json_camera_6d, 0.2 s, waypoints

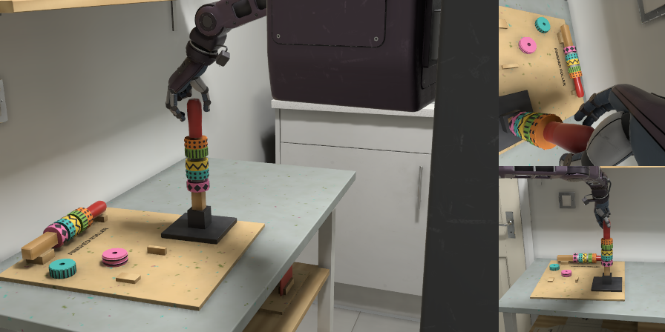R -117 -116 1294, 23 76 61, -96 29 -1, 40, tips 12 13 105, 20 66 105, 5 65 105, -8 34 55, -18 33 50. Base. Camera 541, -2 -96 -29
{"arm": {"position": [-0.117, -0.116, 1.294], "rotation": [0.181, 0.579, -0.795, -0.957, 0.290, -0.007], "gripper": 0.040, "thumb": [0.012, 0.013, 0.105], "index": [0.020, 0.066, 0.105], "middle": [0.005, 0.065, 0.105], "ring": [-0.008, 0.034, 0.055], "little": [-0.018, 0.033, 0.050]}, "base": [0.000, 0.000, 0.000]}

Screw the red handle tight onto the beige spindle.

{"arm": {"position": [-0.116, -0.116, 1.294], "rotation": [0.593, 0.588, -0.550, -0.805, 0.417, -0.422], "gripper": 0.040, "thumb": [0.012, 0.013, 0.105], "index": [0.020, 0.066, 0.105], "middle": [0.005, 0.066, 0.105], "ring": [-0.008, 0.034, 0.055], "little": [-0.018, 0.033, 0.050]}, "base": [0.000, 0.000, 0.000]}
